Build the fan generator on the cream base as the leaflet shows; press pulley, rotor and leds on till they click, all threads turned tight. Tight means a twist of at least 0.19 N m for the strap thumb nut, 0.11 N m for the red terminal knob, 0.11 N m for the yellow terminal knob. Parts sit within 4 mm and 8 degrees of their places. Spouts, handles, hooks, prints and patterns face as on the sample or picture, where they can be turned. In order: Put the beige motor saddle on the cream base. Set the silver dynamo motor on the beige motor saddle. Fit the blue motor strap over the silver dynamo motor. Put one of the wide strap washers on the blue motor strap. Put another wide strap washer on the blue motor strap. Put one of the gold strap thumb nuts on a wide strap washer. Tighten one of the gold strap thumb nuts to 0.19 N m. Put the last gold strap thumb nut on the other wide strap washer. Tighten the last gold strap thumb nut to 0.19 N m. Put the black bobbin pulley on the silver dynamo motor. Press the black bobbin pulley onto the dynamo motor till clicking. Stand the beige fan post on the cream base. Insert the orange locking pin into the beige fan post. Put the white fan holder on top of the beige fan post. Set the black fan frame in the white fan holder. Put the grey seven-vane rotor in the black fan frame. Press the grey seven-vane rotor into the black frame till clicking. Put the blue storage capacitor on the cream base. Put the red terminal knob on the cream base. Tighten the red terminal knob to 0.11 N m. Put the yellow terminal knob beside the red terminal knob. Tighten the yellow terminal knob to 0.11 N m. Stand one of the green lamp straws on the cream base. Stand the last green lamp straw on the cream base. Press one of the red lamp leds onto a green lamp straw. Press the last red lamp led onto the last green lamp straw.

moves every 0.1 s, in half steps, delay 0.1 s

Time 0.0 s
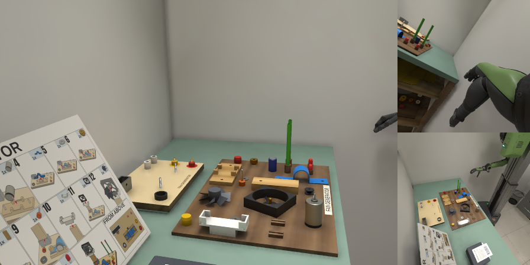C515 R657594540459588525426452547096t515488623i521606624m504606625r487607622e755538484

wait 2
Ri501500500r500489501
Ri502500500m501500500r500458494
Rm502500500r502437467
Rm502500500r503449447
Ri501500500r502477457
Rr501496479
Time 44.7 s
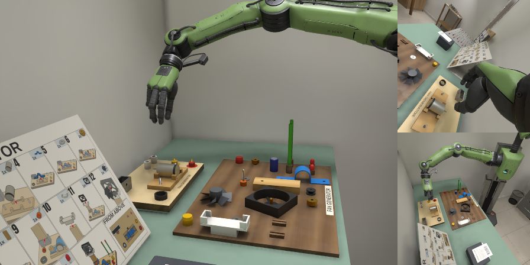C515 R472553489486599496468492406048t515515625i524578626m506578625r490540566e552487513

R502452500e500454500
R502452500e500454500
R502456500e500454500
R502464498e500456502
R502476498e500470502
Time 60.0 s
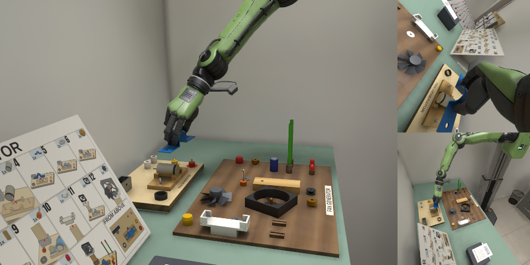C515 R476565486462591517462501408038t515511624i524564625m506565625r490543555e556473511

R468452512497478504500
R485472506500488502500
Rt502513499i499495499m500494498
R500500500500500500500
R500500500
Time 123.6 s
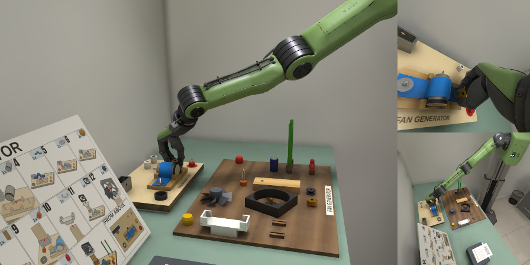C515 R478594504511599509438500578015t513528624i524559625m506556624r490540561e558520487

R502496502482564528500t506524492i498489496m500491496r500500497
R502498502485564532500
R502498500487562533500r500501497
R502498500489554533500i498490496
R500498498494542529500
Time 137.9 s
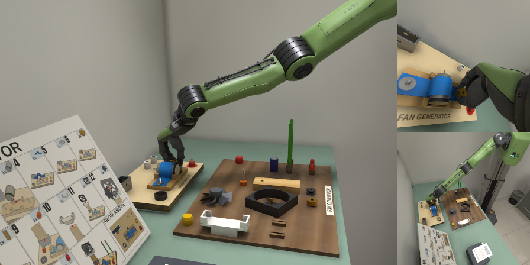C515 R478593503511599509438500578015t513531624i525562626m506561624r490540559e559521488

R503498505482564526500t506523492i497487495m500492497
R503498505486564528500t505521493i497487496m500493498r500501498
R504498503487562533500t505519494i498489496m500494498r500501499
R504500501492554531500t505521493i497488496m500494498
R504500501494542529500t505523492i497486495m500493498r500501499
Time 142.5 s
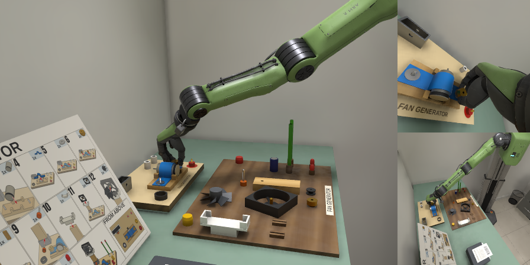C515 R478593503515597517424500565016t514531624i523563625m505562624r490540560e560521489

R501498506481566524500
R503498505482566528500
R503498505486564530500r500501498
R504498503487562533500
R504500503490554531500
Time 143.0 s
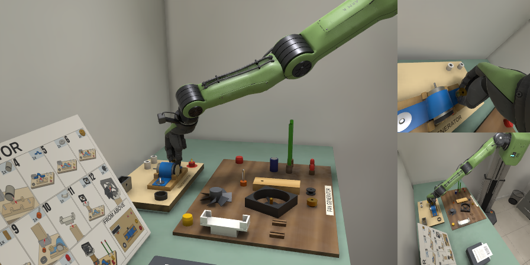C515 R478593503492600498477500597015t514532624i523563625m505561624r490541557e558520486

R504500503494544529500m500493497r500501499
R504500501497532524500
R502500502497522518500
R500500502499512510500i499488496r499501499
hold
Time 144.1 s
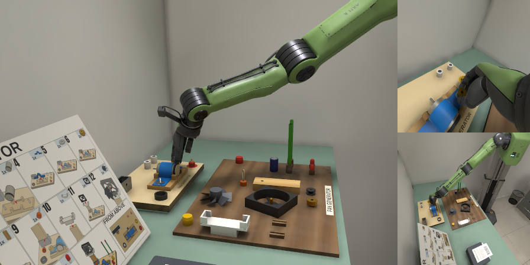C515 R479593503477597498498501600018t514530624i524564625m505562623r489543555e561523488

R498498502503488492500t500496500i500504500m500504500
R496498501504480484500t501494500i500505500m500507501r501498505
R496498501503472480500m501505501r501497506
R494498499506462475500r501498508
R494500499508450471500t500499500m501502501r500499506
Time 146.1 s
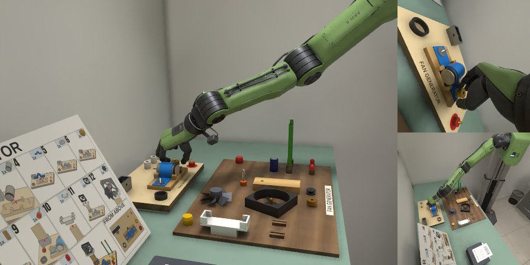C515 R478593502498585552400500496024t515527624i524566625m506566625r490540566e569527502

R498500500498504500500t500504500i500495500m500495500
R500500498496510499500t500504500i500499500m500495500
R500500500494518501500t500499500m500495500
R500500502490528501500t501505499i499496499m500498499
R498498502486538502500t502514496i498491498m500494497r500501498
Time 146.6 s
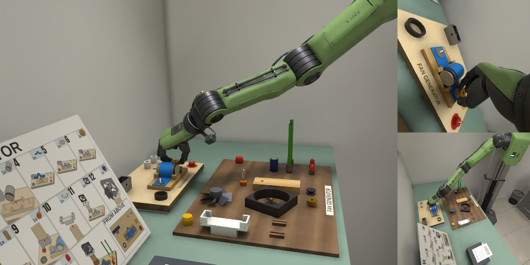C515 R478593502504588548400500508019t514529625i524564626m506562626r490540566e567527499

R498498502479548505500t503522492i498488496m499491495r500500497
R497498504477558507500t504525491i498487496m499489495
R499496504474564511500r500500497
R499496504476566515500t504523492r500500497
R499496504477566517500
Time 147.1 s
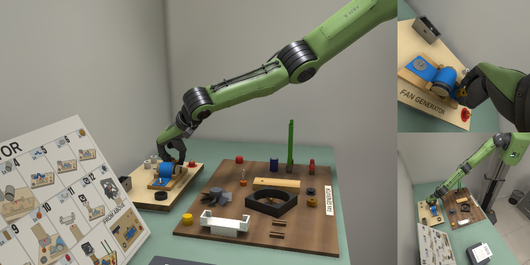C515 R478593503515596523417500556015t514531624i524562626m506561624r490540561e561523490

R501496504477566519500i498487495r500500497
R503498505481566524500
R504498503482564528500
R504498501486564530500m500491497r500501498
R506498501488562531500
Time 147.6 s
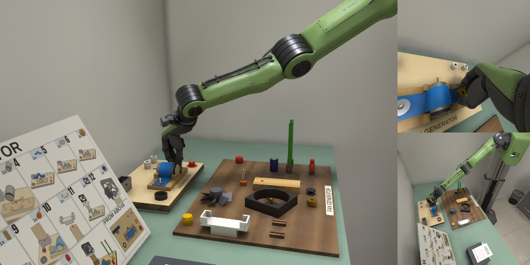C515 R478593503503600502457500590015t514531624i524562625m506560624r490540559e558520486

R504500501492552531500
R504500499494542529500r500501499
R504500499495532523500
R502500498497522518500
R500500498498512512500t505523492m500492497r500501499
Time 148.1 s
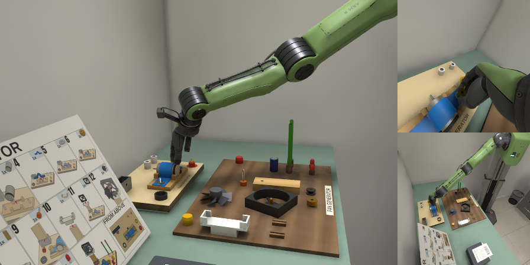C515 R479593503479598498495501600015t513531624i524562625m506560624r490542557e560523488

hold
hold
R498500500t504518494i498490497m500494498
R500500500500498498500t501506498i499497499m500498499
Rt500499500i500501500m500501500
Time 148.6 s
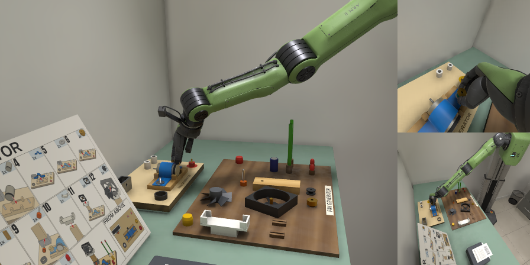C515 R479593503476597499499501600016t514531624i524562626m506560624r490543556e561523488

R498500500500498498500t500498500i500502500m500502500
R498500500501494496500t500497500i500503500m500503500
R496498499501488490500t500496500i500504500m500504500
R496498501504480484500t501494500i500506500m500508501r500498505
R496498501505472480500t501496500r500499505
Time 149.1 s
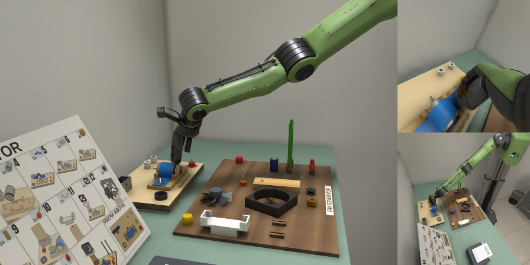C515 R478593503483598498490500600026t514525624i524568626m506566624r490542557e559522487

R496500501506460475500r500499505
R494498499508450471500r500499505
R494498497512442471500r500499505
R495500495516436472500r500499504
R497500495518432472500
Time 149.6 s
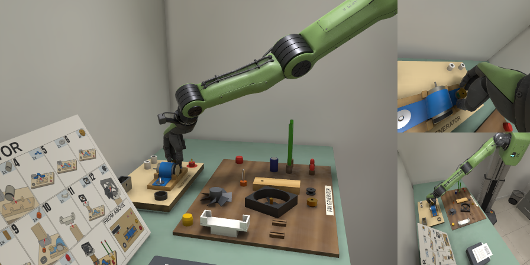C515 R478593503509599507442499582032t514523624i524570626m506570625r490540565e558520487

R497502495522430475500
R499502494523430479500
R501502494527430482500
R501502492526430486500
R503502494526434489500
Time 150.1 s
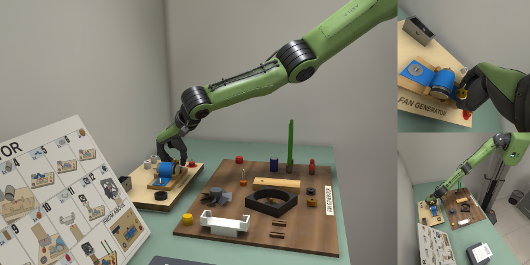C515 R478593502512592537405500532032t514523624i524570626m506570625r490540566e563524493

R503502494523442493500
R503502496519452497500
R503502496514464500500
R503502496510474499500t501504500i500495500m500496500
R500500498504486501500i500494500
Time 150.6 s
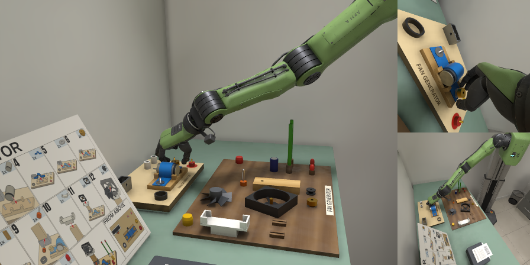C515 R478593502499586551400500498031t515524624i524570626m506570625r490540566e569527502

R500500498t500504500i500494500m500496500
R500500500500502500500t500504500i500494499m500496500
Ri500494499m500496500
R500500500496510499500t500503500i500499500m500496500
R500500500492518501500t500499500m500496500
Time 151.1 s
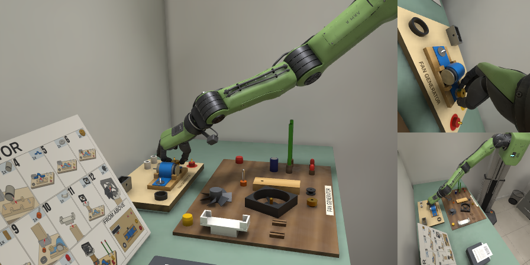C515 R478593502499586551400500499020t515528624i524563626m506563625r490540566e569527501

R500500502488528500500m500495500
R498498502486536502500t501508498i499494498m500497498
R497498504481548503500t502518495i498490497m499493496r500500497
R499498506477558507500t503525492i498487496m499490495
R499496506474564511500i498489496r500500497
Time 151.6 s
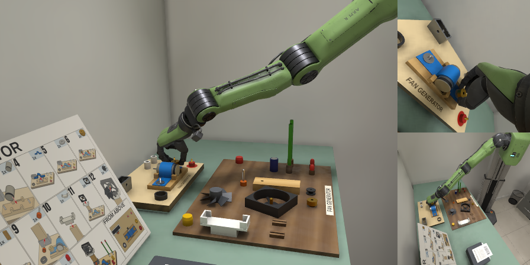C515 R478594502513593535406499535017t514530624i524562625m506562625r490540563e564525493

R501496506476566513500t503520494i498490497m500491497r500500497
R501498506475566517500t502516495i498492497m500493497
R503498506479566519500r500500497
R505498507481564524500r500501497
R505498505482564526500i499492498
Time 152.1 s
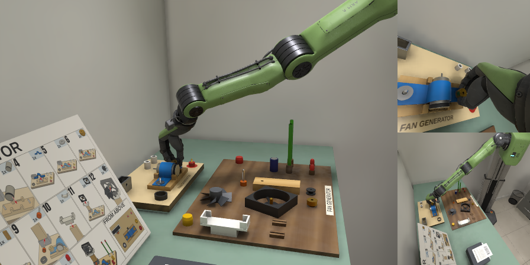C515 R478593503510599507442500581017t514530624i524562625m506562624r490540559e558520487

R506498503486564528500
R508500503488562531500m500493498r500501498
R508500501492554531500
R506500501494544529500
R506500501495532523500t503517495i498491497m500493498r500501499
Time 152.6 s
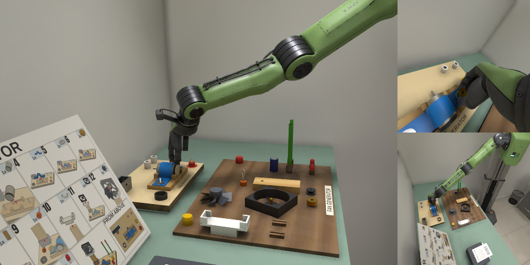C515 R478593503482598498491500600016t514531624i524562626m506561624r490542556e559522487

R504500501497522518500
R502500500499512510500t504519494i498490496m500492497
Rt504521493i497488496m500491497
hold
Rt504522492
Rt503517495i498491497m499493498
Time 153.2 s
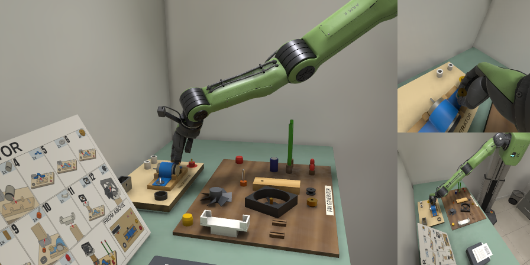C515 R478593503476597498498501600016t514530624i524561626m507561624r490543556e561523488

Rt501506499i500497499m500498499
Rt500499500i500501500m500501500
R500500498500498500500t500498500i500502500m501502500
R500500498500498498500t500497500i500503500m500503500
R498500500501494494500t500496500i500504500m500504500
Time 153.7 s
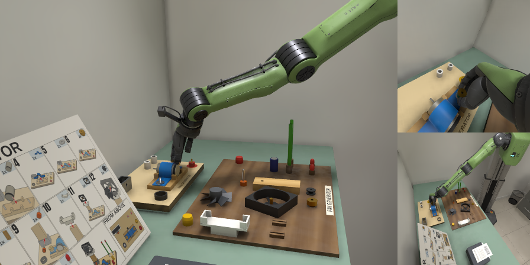C515 R479593503476597498498501600021t514528624i524564626m507563624r490543556e561523488

R496500499501488490500t501495500i499508499m500508500r500498504
R496498499502480486500t501497500i499506500m500506501r500497506
R496498501505472480500r500497507
R496498501508462475500r500499506
R494498499508450471500i500499500
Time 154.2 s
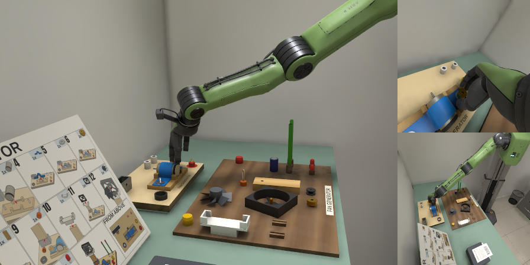C515 R478593503492600498477500597032t515523624i524571626m506570625r490539563e558520486

R494498497512442469500
R494500497516436472500r500501501
R497500495518432474500
R497500494522430475500r500500501
R499500494523428477500
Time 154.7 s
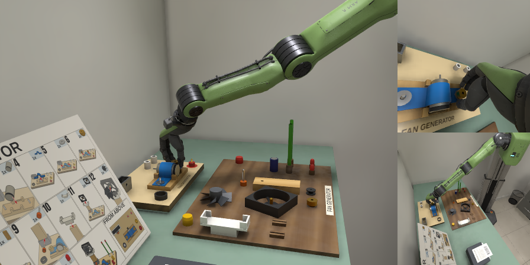C515 R478593503514598515428500569032t515523624i524570626m506570625r490540566e559521488

R501502494527428482500
R501502492526430486500
R503504494526434489500
R503502494523444495500
R503502494519454497500
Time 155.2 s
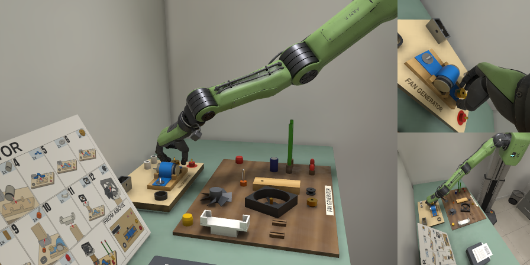C515 R478593502505589546401500513032t515523624i524570626m506570625r490540566e566526497

R503502496514464498500
R502502498510474499500t500504500i500495500m500496500
R502502498504486501500t500505500i500494500m500495500
R500500498i500494500m500495500
Rt500504500i500493500m500495500
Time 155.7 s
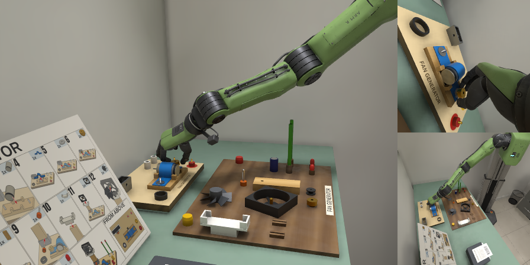C515 R478593502498586552400500496023t515528624i524566626m506566625r490540566e569527502

R500500500498504500500t500504500i500499499m500495500
R500500500496510499500t500504500m500495500
R500500502494518499500t501504499i499494499m500498499
R500498502490528501500t502512496i499489498m500494497r500500497
R498498502486536502500t502516495i498487497m499492496
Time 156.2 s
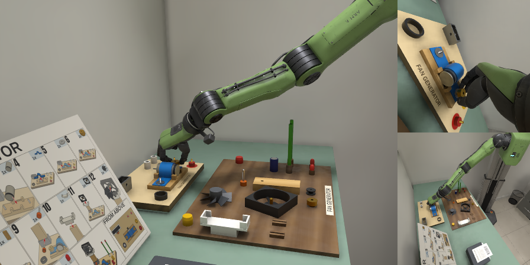C515 R478593502505588546401500512018t514530624i524563626m507562625r490540565e567527499

R497498504481548505500t502517494r500500497
R499498506477558507500t503515495m499494497r500500497
R499496506474564511500m500495498r500500497
R499496506476566513500r500500497
R501496504475566517500r500500497
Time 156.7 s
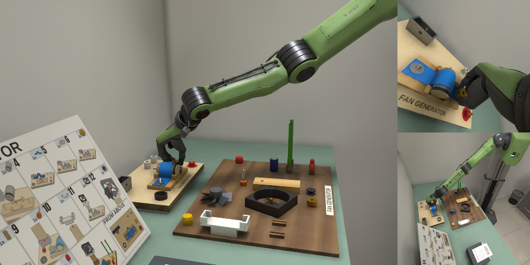C515 R478593503515596523417500556016t514530624i524562626m506561624r490540560e561522490

R503496505479564519500t504517495
R503496505481564524500t504519494i498488496m500494498r500501497
R506498503482566526500t505521493i498486495m500493497
R506498503486564530500t505519494i498488496m500495498
R506498501488562531500t505521493i498486495m500494497r500501499
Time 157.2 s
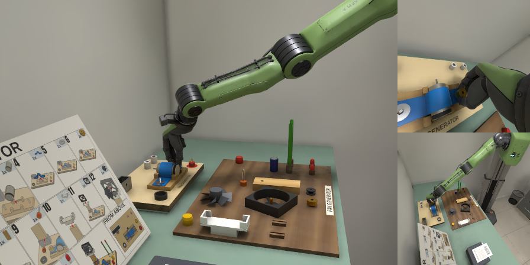C515 R478594503498600500467499594015t513531624i524562626m506560624r490541557e558520486

R506498501490554531500t505518494i498488496m500495498
R504498501494542529500t506520493i498486495m500494498r500502499
R504498501497530524500t506522492i497486495
R502500500497522518500
R500500500498512512500
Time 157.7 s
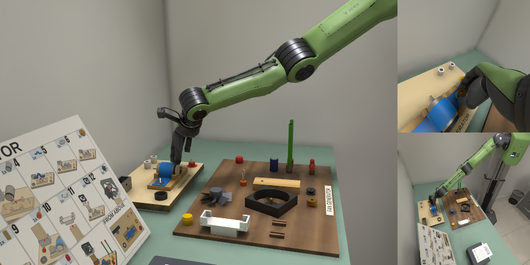C515 R479593503478597498496501600015t513531624i524562626m506560624r490543556e560523488

hold
hold
Rt505516495i498489496m499495498
R500500500t502506499i499496499m500498500
R500500500500498498500t500499500i500501500m500501500
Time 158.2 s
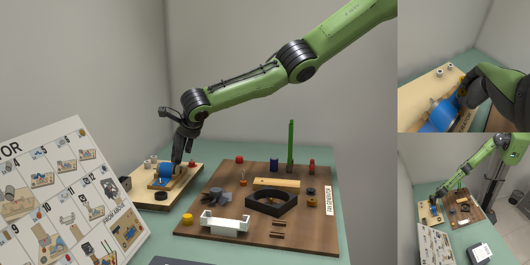C515 R479593503475597499498501600015t513531624i524562626m506560624r490543556e561523489

Rt500498500i500502500m501502500
R498500500501494494500t500497500i500503500m500504500
R496500499501488490500t500497500i500504500m500505500
R496500501502482484500t501494500i500507500m500508501r500498504
R496498499505474480500t502496500i500505499m500506501r500499505
